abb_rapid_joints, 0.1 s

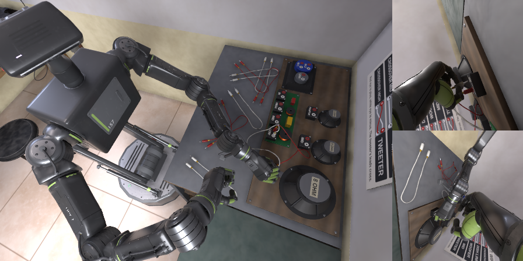R joints 68 34 -40 86 97 -78 -101, 576 -108 224, 68 35 -64, -54 83 -12, 10, tips 17 29 106, 18 65 107, 6 44 74, -10 40 66, -21 39 60. L joints 57 11 -61 72 -3 -46 -14, 714 39 71, 79 43 -43, -49 87 -4, 0, tips 19 -35 107, 19 -55 108, 7 -45 64, -10 -42 57, -21 -41 52. Torso joints 304. Base. Camera 568 -240 807, -24 40 -88, 93 36 -9
T_ROB_R: MoveAbsJ [68.4,34.5,-39.8,86.5,96.5,-78.2,-100.5], vmax, fine, tool0;
T_ROB_R: g_MoveTo 10.4;
T_ROB_R: Set_thumb [17.0,29.1,106.1];
T_ROB_R: Set_index [17.6,65.4,107.5];
T_ROB_R: Set_middle [6.5,43.6,73.8];
T_ROB_R: Set_ring [-9.9,39.7,65.7];
T_ROB_R: Set_little [-21.5,38.7,59.5];
T_ROB_L: MoveAbsJ [57.1,10.8,-60.7,71.5,-2.6,-46.3,-13.6], vmax, fine, tool0;
T_ROB_L: g_MoveTo 0.2;
T_ROB_L: Set_thumb [18.9,-34.7,106.5];
T_ROB_L: Set_index [19.1,-54.9,107.9];
T_ROB_L: Set_middle [6.8,-44.8,63.6];
T_ROB_L: Set_ring [-9.7,-42.4,57.2];
T_ROB_L: Set_little [-21.4,-41.5,51.9];
Set_torso [303.6];
Set_base [0.0,0.0,0.0];

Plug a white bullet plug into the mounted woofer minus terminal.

T_ROB_R: g_MoveTo 10.5;
T_ROB_R: Set_thumb [16.9,29.1,106.2];
T_ROB_R: Set_index [17.8,66.0,107.5];
T_ROB_R: Set_middle [5.7,43.8,73.9];
T_ROB_R: Set_little [-21.3,38.8,59.6];
T_ROB_L: MoveAbsJ [56.8,10.7,-60.7,71.1,-3.0,-45.9,-13.4], vmax, fine, tool0;
T_ROB_L: g_MoveTo 0.0;
T_ROB_L: Set_thumb [19.4,-38.1,105.3];
T_ROB_L: Set_index [19.8,-51.1,105.8];
T_ROB_L: Set_middle [6.8,-44.8,63.7];
T_ROB_L: Set_ring [-10.1,-42.7,56.4];
T_ROB_L: Set_little [-21.0,-41.5,52.0];
